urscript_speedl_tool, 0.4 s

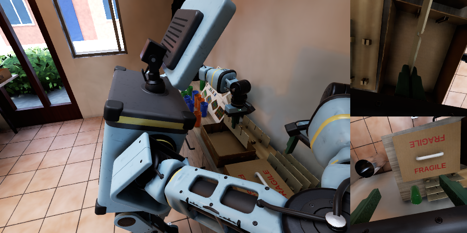R 355 391 318, 0 100 1, -21 -1 98, 110. L 294 543 707, 2 100 -8, -98 0 -19, 2. Base. Camera 689, -2 56 83, 100 3 0

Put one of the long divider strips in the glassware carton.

speedl(in_tool([0.000, 0.000, 0.000, 0.00, 0.00, 0.00]), a=5) # right
rq_move(0) # right
speedl(in_tool([-0.027, -0.001, 0.045, 0.00, -0.03, 0.00]), a=5) # left
rq_move(255) # left
set_base([0.000, 0.000, 0.000])
